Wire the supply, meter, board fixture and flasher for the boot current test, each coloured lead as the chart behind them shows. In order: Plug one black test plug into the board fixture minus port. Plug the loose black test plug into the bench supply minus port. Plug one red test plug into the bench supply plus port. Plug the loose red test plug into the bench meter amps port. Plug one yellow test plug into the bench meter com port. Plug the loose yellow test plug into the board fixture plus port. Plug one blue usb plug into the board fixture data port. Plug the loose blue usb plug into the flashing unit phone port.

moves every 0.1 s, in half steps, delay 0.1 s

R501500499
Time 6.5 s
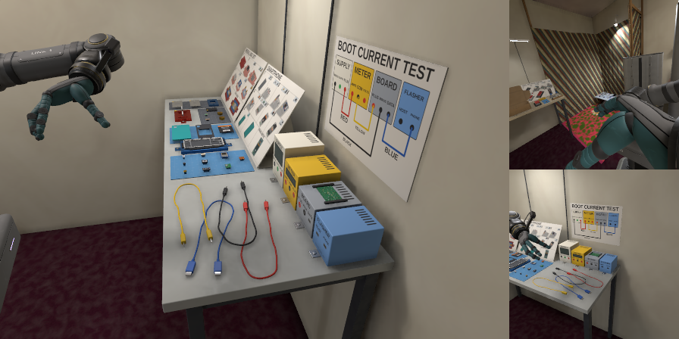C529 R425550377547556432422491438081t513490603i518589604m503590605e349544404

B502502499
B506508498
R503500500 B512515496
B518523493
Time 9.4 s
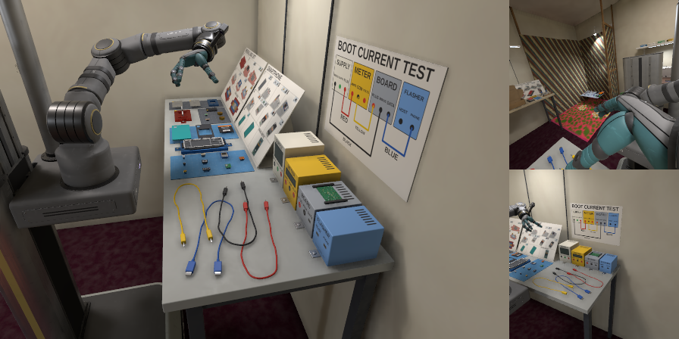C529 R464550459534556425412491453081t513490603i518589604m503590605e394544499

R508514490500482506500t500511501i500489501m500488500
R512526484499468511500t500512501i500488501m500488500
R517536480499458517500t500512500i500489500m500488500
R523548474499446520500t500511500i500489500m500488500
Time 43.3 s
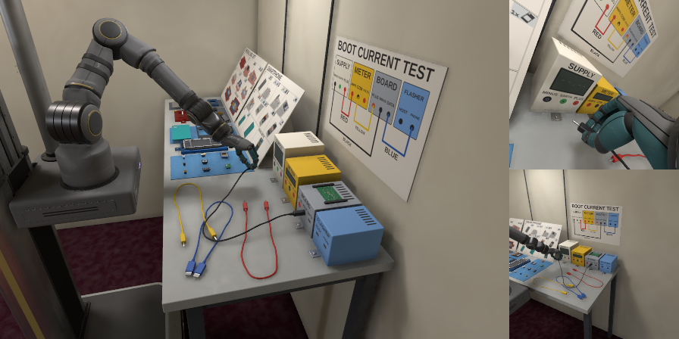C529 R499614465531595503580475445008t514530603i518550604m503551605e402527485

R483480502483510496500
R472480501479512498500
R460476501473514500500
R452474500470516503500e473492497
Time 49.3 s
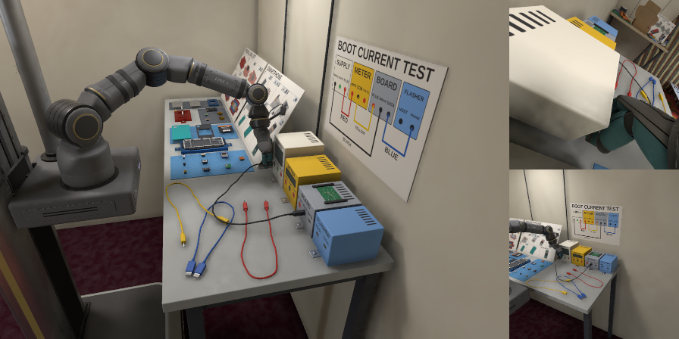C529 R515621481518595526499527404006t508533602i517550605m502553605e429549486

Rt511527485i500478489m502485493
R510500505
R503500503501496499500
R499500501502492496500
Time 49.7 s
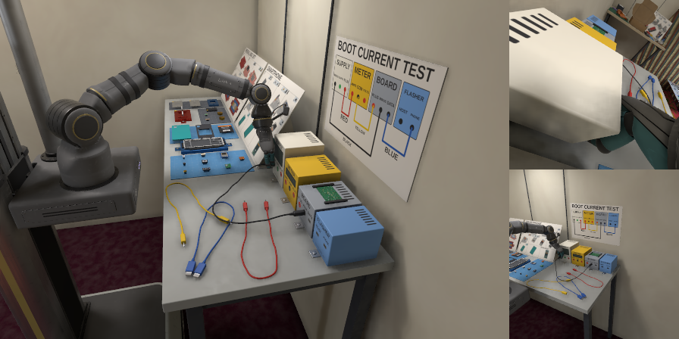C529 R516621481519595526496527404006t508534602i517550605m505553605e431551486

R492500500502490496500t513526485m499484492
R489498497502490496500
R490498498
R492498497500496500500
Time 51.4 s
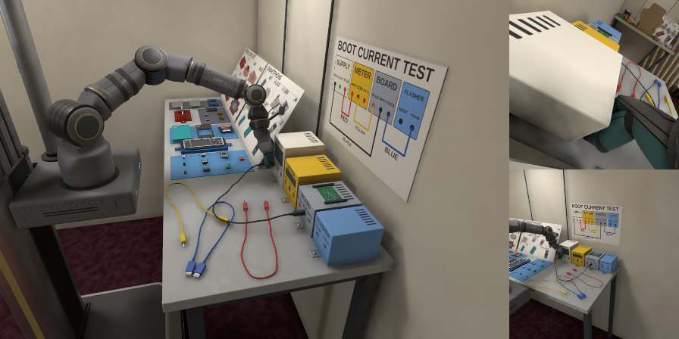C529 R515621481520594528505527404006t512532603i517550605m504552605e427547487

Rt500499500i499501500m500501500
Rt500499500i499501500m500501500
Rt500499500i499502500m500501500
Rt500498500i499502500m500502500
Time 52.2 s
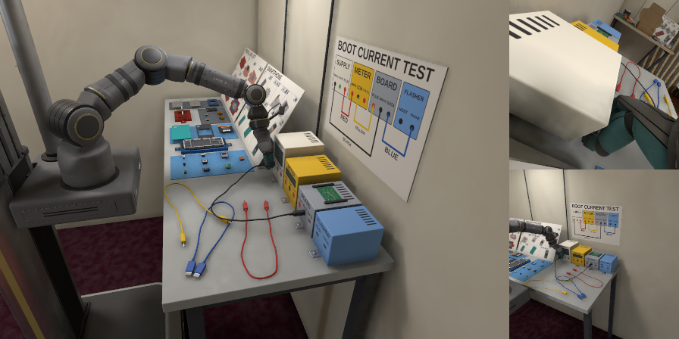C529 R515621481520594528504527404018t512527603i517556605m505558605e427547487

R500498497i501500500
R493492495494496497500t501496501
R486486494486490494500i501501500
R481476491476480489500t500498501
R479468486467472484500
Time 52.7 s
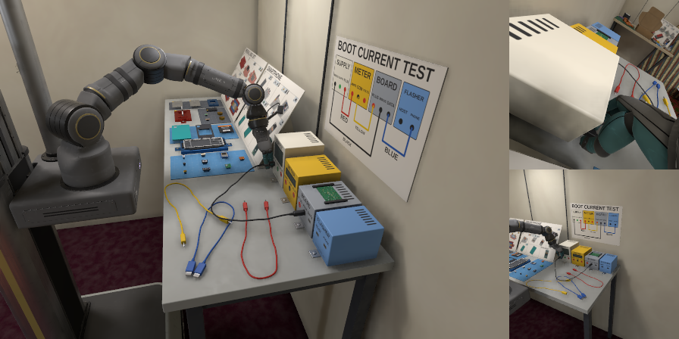C529 R514619480521595524508522403021t513523604i518556605m504556605e423546489

R477462480458462481500
R476462470459454478500
R476472449471442483500
R477484429486432491500
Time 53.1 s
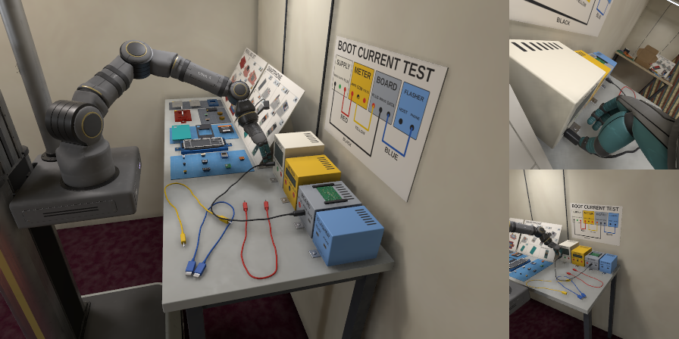C529 R511614477528596509529500404022t513522604i518556605m504556605e413544494

R474494415496426498500
R476498414499424501500
R477500418500428500500
R480500424501432499500
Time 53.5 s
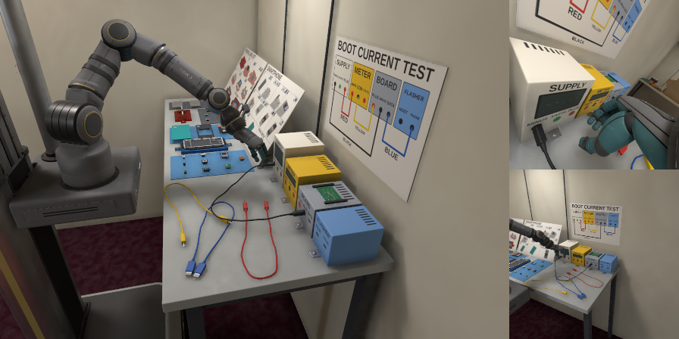C529 R506612464526595516567494426022t512522604i518556605m504556605e409528484

R485496441501444499500
R492488456500458497500e513460386
R496488469499468496500e503482441
R494494473501474499500e503492470
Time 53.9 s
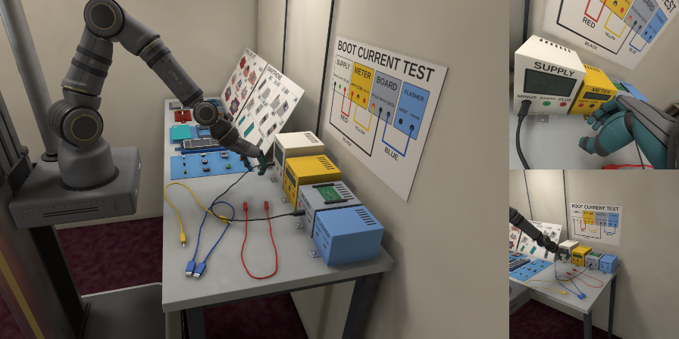C529 R503612452520595524589493454022t512522604i518556605m504556605e414515458

R493500474501474501500e504496475
R493500474500476503500e507498472
R492502464499470501500e513500475
R486508440500456500500e530512486
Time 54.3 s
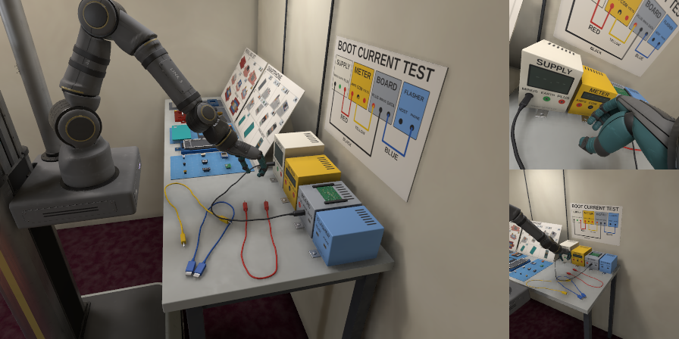C529 R502611447516595527595493471022t512522604i518556605m504556605e415514452

R478520422501446501500e556530503
R476530419501450501500e573548521
R478532431500462503500e576556531
R486528448500476500500e564554529
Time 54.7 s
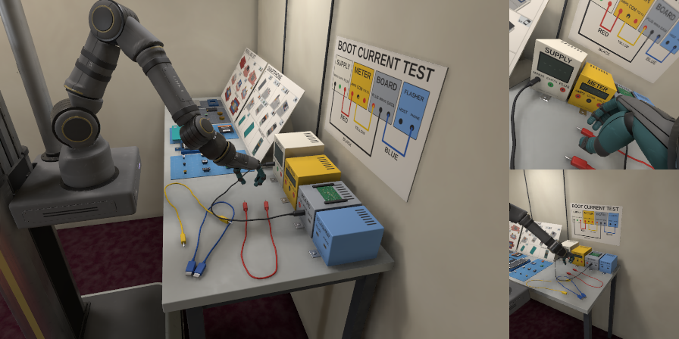C529 R499614436508595530600493497022t512522604i518557605m504556605e422518453

R492518467500486500500e544542522
R495510483
hold
hold
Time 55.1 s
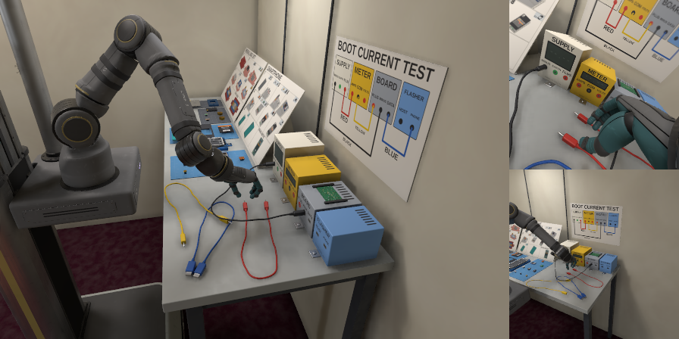C529 R496618429504595531599493508022t512522604i518557605m504556605e431526457

hold
R500512506e509512513
R501526513e517526528
R499544520e526546544
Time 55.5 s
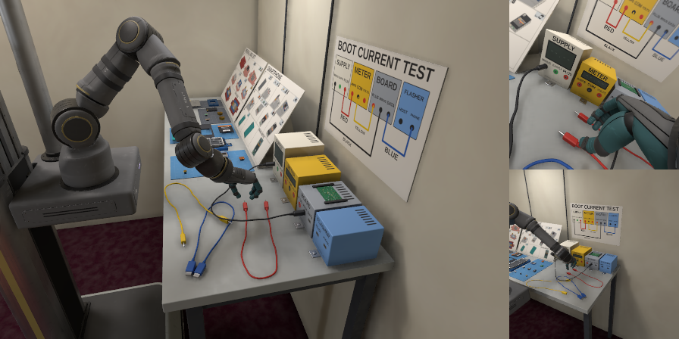C529 R496620430504595531599493508022t512522604i518557605m504556605e433528459

R499554523e529558550
R499550517e526556541
R499540511e520544528
R500524503e512524513
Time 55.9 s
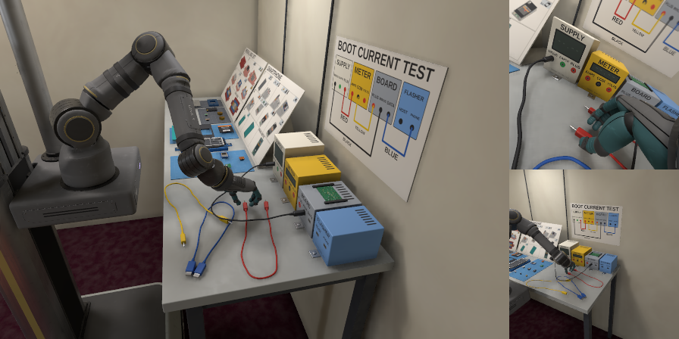C529 R496628433504595531599493508022t512522604i518557605m504556605e437536465

Re505510506
hold
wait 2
R500500500
R500502500e502510509
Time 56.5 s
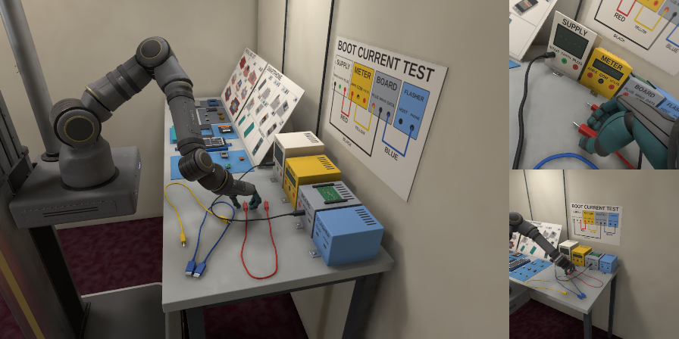C529 R496630433504595531599493508022t512522604i518557605m504556605e438539467

R500504500e504516513
R500506500e505520517
R501508499e506522513
R500500500e499494496
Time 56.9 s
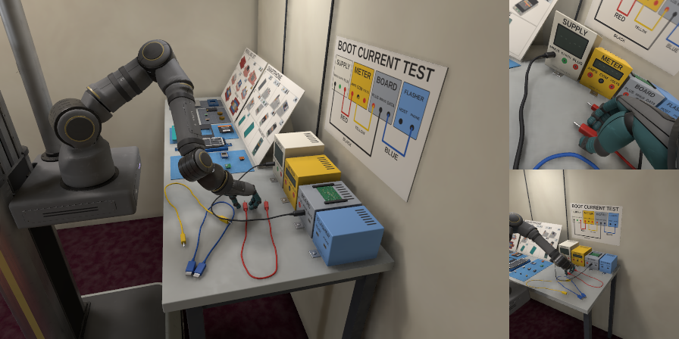C529 R496630433504595531599493508022t513522604i518557605m504556605e439541468

hold
hold
hold
R501500499
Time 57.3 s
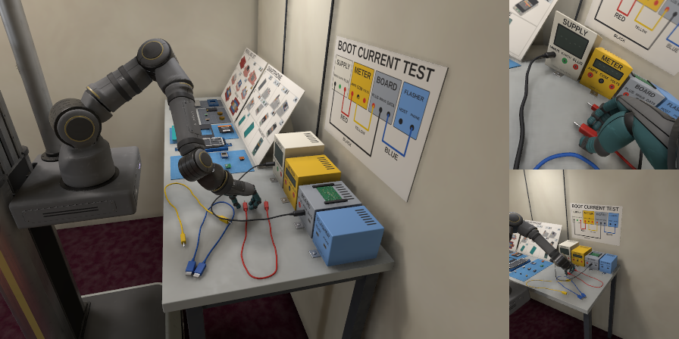C529 R496630433504595531599493508022t512522604i518557605m504556605e438540468

hold
Rt500505500i500496500m500496500
hold
Rt500505500i500496500m500496500
Rt500504500i500496500m500496500
R500500500t500504500i500496500m500496500
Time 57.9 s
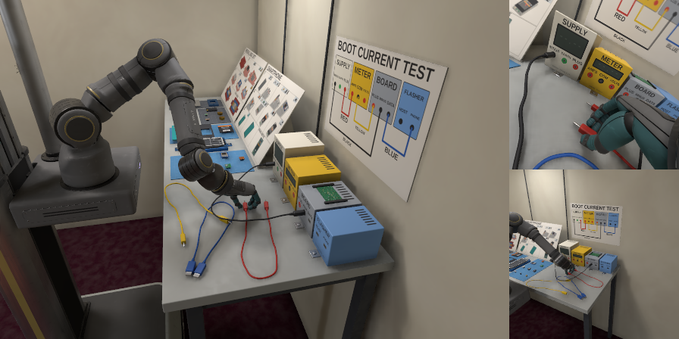C529 R496630433504595531599493508013t513527604i518552605m504552605e439540468

Rt500504500i500496500m500496500
Rt500501500i499500500m499500500
Rt501509497i499496498m500498499
Rt502517493i499490496m500496498
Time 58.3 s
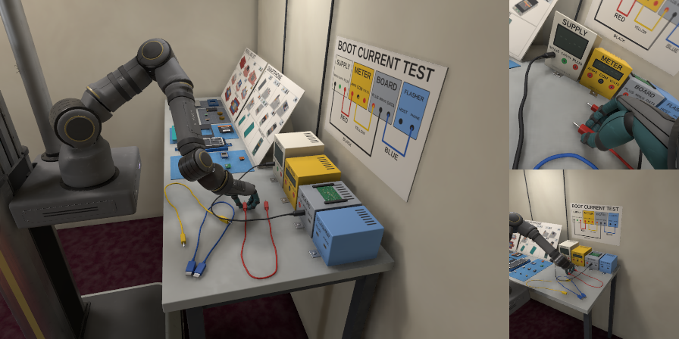C529 R496630433504595531599493508010t513528605i518550606m504550605e438540468

Rt502522490i499486494m500493497
hold
Ri500485494m500492496
Rm501492497
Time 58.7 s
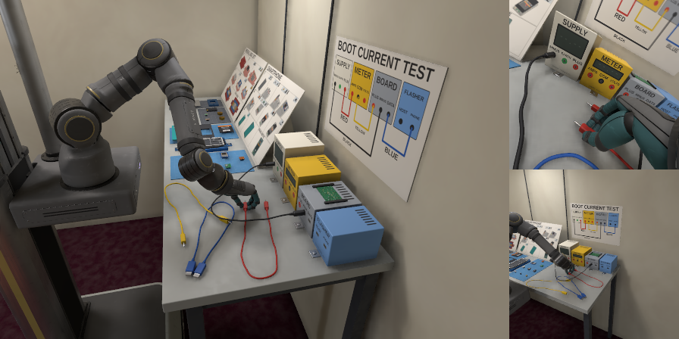C529 R496630433504595531599493508007t513531604i516550605m503550605e438540468

Rt501514495i500489496m501494498
Rt501514495m501495498
Ri499490497
Rt503514495
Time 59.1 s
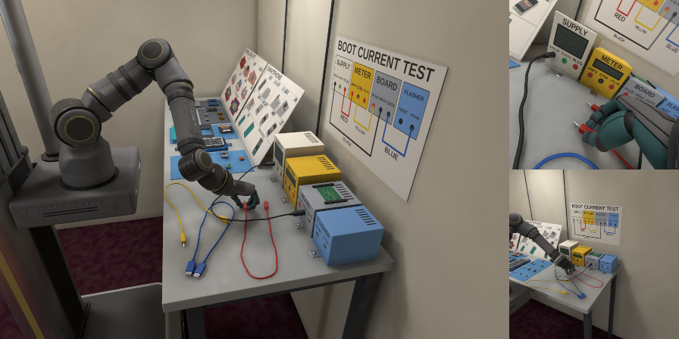C529 R496630433504595531599493508007t513530604i518550605m504550605e438540468

hold
Ri499491496
hold
hold
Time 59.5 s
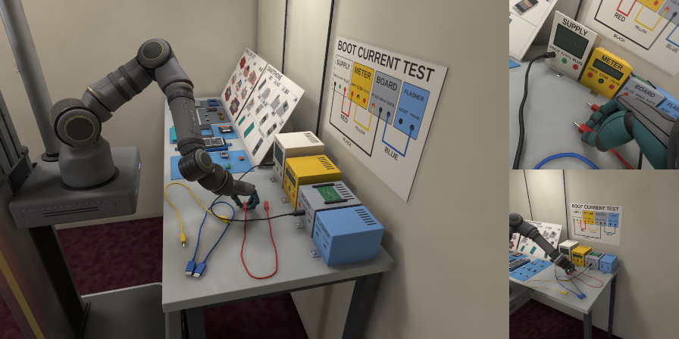C529 R496630433504595531599493508007t514530604i518550605m504550605e439540468

Rt501515495
hold
hold
hold
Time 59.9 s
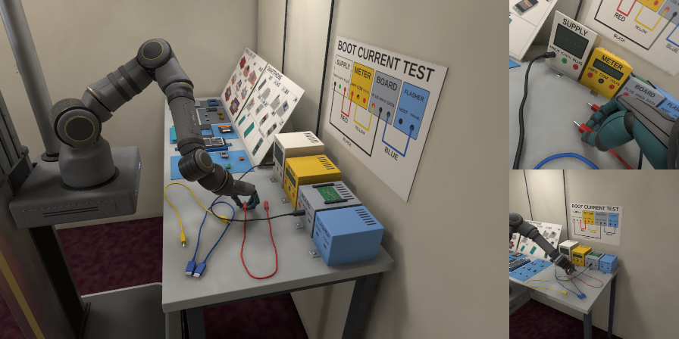C529 R496630433504595531599493508007t513530604i517550605m504550605e439540468

hold
R500484500500504500500e492500515
R500466500500508500500e482498527
R500438500500514500500e463478531
R500420503500520500500e448458529
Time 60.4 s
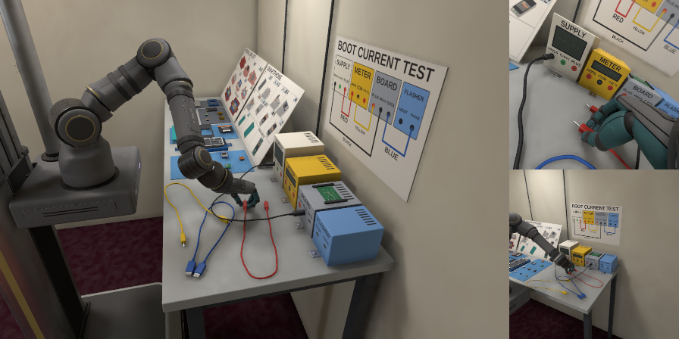C529 R496628433505595531600493506007t513530604i517550605m504550605e437540470

R502422514500536500500
R506438530500554500500
R508466544500570500500e400464553
R510486550500576500500e403472545
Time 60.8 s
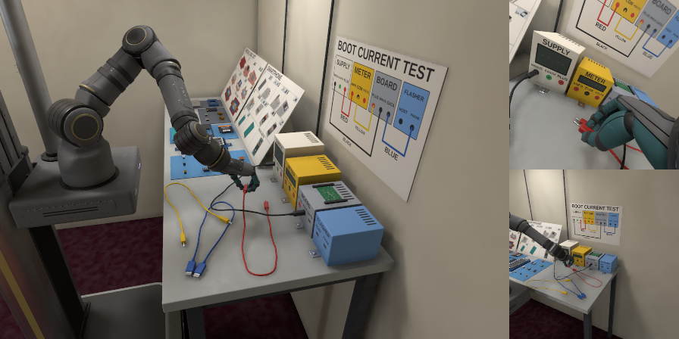C529 R497614437512595528598493481007t513530604i517550605m504550605e421531479

R510500553500580500500
R507510550499578501500
R509506546497570500500e481422404
R513496542497558497500e505430390
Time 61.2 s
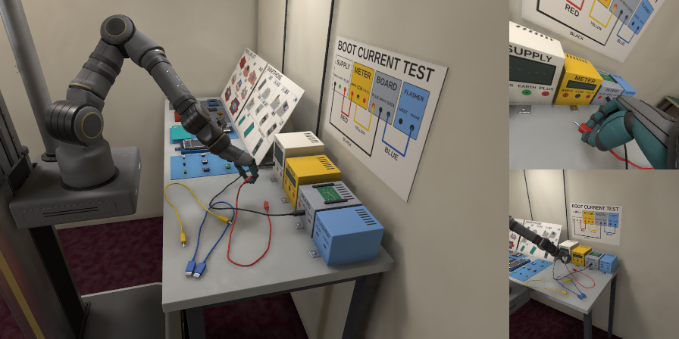C529 R498614444522595521581494442007t513530604i517550605m504550605e411527481

R514488536499550496500e513462428
R514496539499552499500e517506495
R519508548500564500500e526536544
R531522553501564501500e539562567
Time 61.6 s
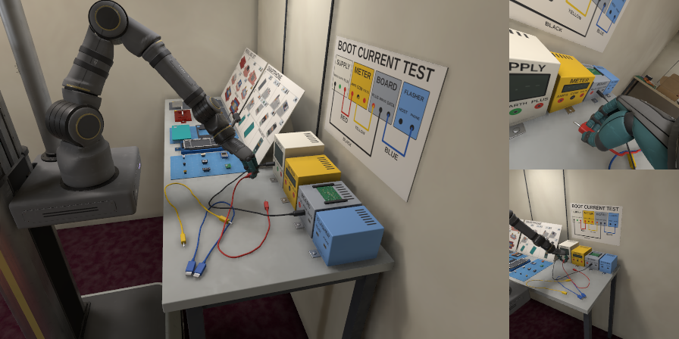C529 R501614452530595510553492415007t513530604i517550605m504550605e414521470

R545536553501554501500e550580570
R549540542501538501500e548582559
R541534530501524501500e537568544
R526520517500512500500e521544527
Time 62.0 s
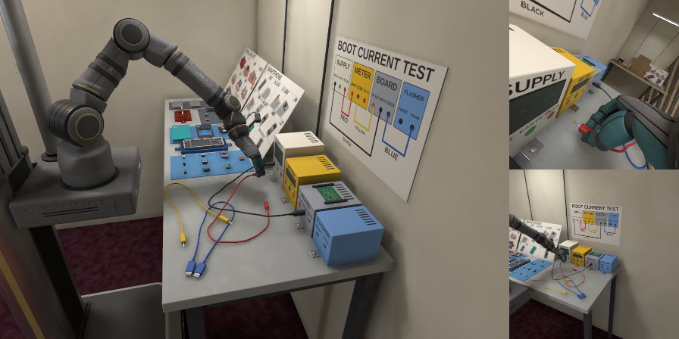C529 R507619460531595501526493404007t513530604i517550605m504550605e420531480

hold
hold
R501500499
hold
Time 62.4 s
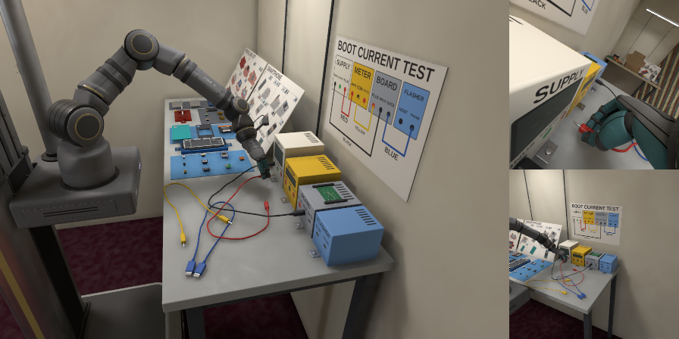C529 R511621462531595499520493402007t513530604i517550605m504550605e423537483

hold
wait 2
R508498500500502503500
R515496502500504506500
R521496505498504507500e518520502
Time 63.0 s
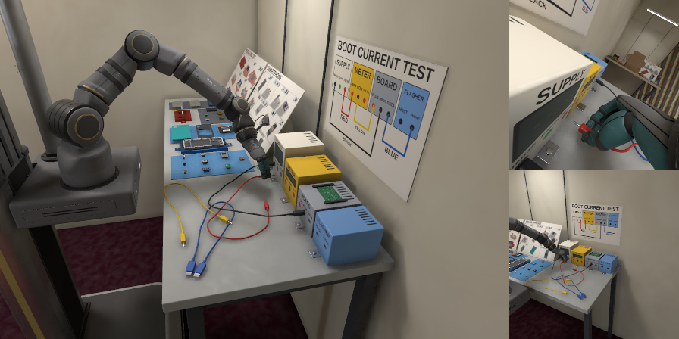C529 R511621462530595499520493402007t513530604i517550605m504550605e423537483

R522496504e514522506
R520498504e511522509
R517500504e508518506
R514500504e505516506
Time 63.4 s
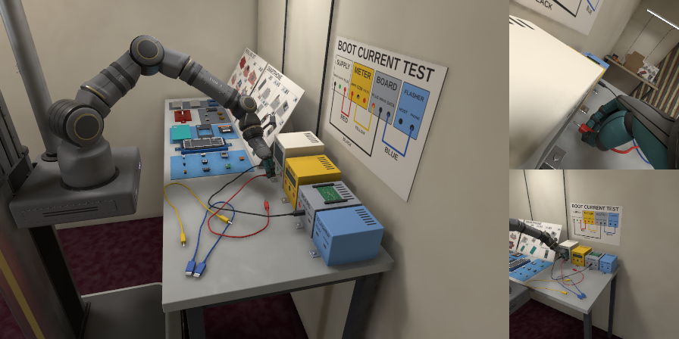C529 R515621463528596498519492402007t513530604i517550605m504550605e426540483

R511498501e504512504
Re501506504
hold
R503500500
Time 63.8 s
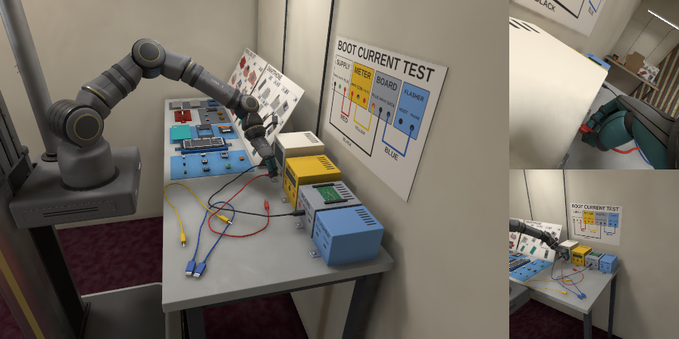C529 R516621463528596498519492402007t512530604i517549605m504550605e426542484

hold
hold
R506500500500502500500t501510497i500496499m500498499
R507500502500504500500t503521491i500488495m500494497e504512504
R507500502500506500500t505532483i499480491m500490495e504516507
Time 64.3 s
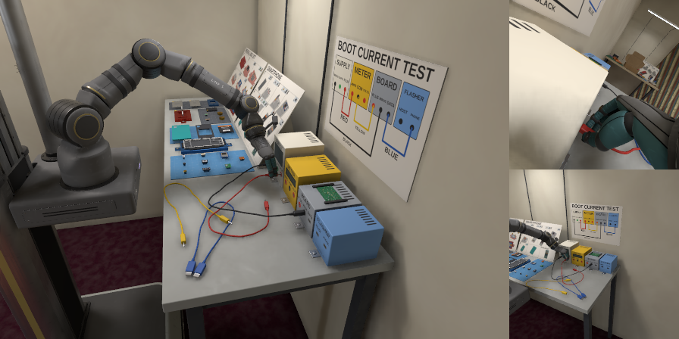C529 R516621464528596498518492402008t512530604i517550605m504550605e427543484

R508500503500506500500t506534480i499478489m500488494e505520509
R508502503500506500500t506533481e507520507
R511502503500506500500e507520507
R514502504500506500500e510522505
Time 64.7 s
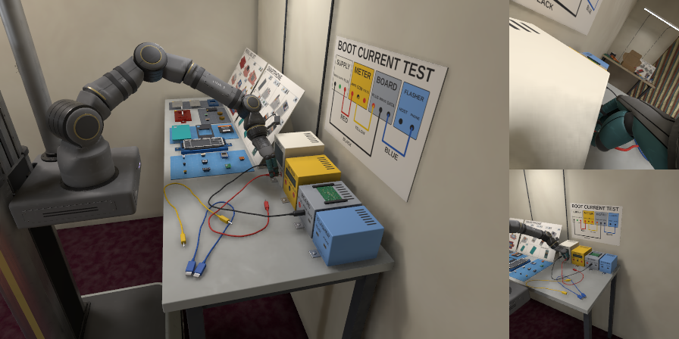C529 R517621464527596496515492401006t511532604i518549605m503550605e427546486

R515500505501506499500t507533481e511522503
R518500505501506499500e513524502
R521500505501506499500e514524501
R524502508500506500500e516528499
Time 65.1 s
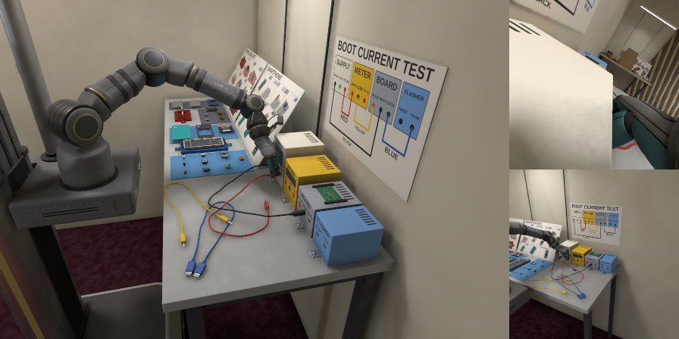C529 R519621464527596495510492401006t509532603i517549605m503551605e429550487

R525502510501506499500t510532482m501486494e516528499
hold
R515500505501500499500t510532481m502487494
R508500503501494499500
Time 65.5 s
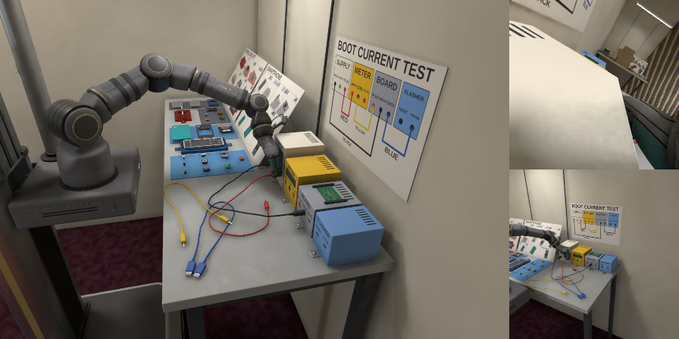C529 R520621465527596494506492400006t507533603i518549605m501552605e430553487

R503500500501490499500
R496500498501488499500
R493500498500488500500
R493500498
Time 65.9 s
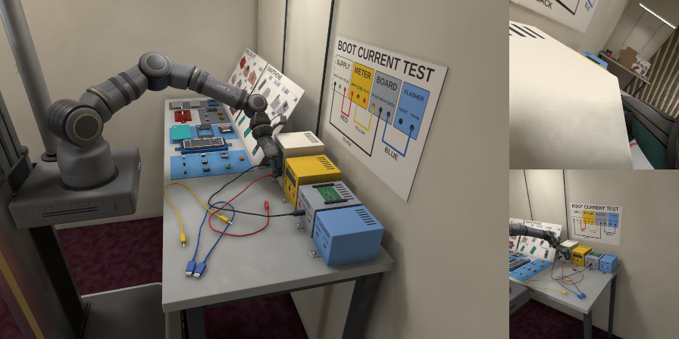C529 R520621464527596496510493401006t507533603i518550605m504552605e429551487

hold
R496500498500498500500
hold
hold
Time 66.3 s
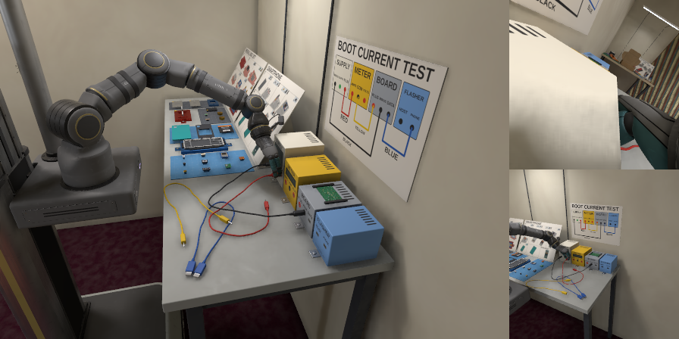C529 R520621464527596496513493401006t509533603i518550605m504552605e428550488

R499498499
Rt507532482
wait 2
Rt506528485i498481491m500489495
Rt502513495i499492497m500495498
Rt500499500i499500500m500501500
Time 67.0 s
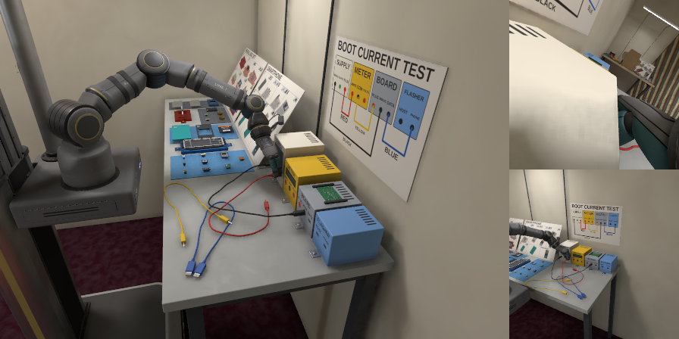C529 R520621464527596496513493401006t509533603i520549605m504552605e428550488

Rt500499500i498501500
Rt500499500i499502500m500502500
Rt500499500i499502500m500502500
Rt500496500i499504500m500504500
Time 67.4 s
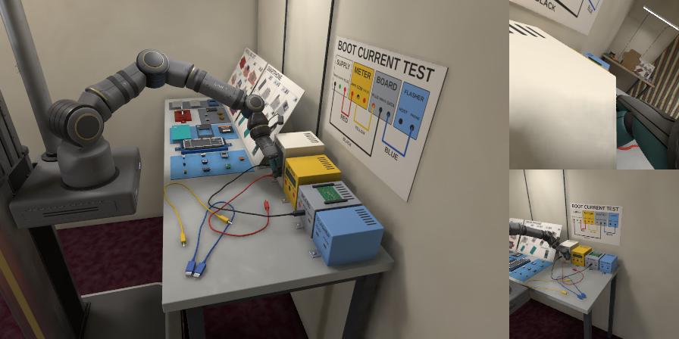C529 R519621464527596496513493401011t509530604i519552605m504554606e427550488

R501500499t502492501i500505500m500504500
Rt503493501m499502500
Ri500501500m499499500
R499498499t502498500
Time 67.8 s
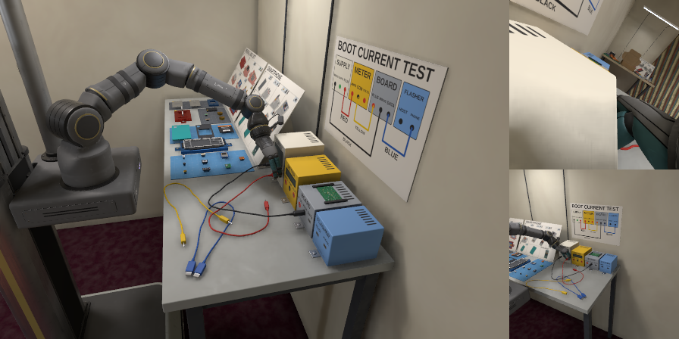C529 R519621464527596496513493401022t511523604i518557605m504558606e427550488

R492490497501498499500
R485478495500494497500
R474460489502486496500
R467446481502476493500
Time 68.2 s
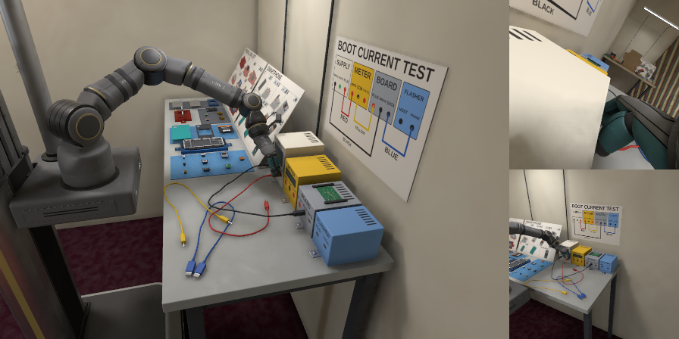C529 R518619464528596497516493402022t512522604i518557605m503556606e426548488

R472454469502458496500
R482474457501440499500
R493490450500426500500
R496496447500422500500
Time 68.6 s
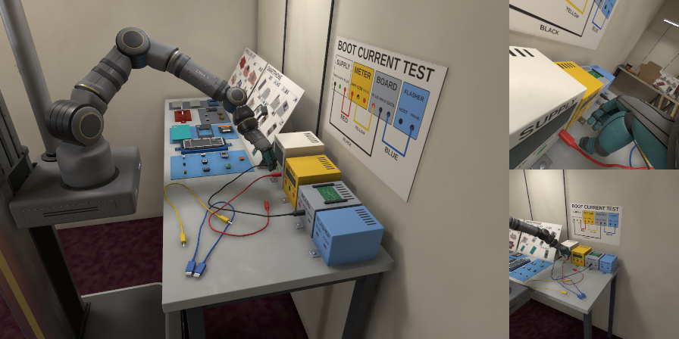C529 R514612459530595507542493410022t512522604i518557605m503556606e417536486

R497498449500422500500
R498498450500424500500
R499494460501438499500
R501490472500456497500
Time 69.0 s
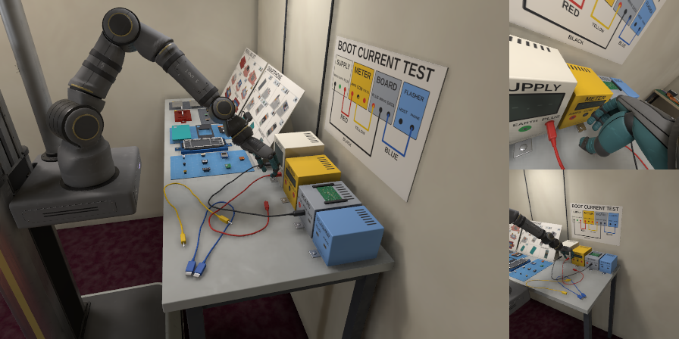C529 R513612450523595519579493439022t512522604i518557605m503556606e419523469

R504490480500470497500e505484446
R504494486501476499500e505498482
R499500487501476501500e507502496
R495504486501476504500e509504498
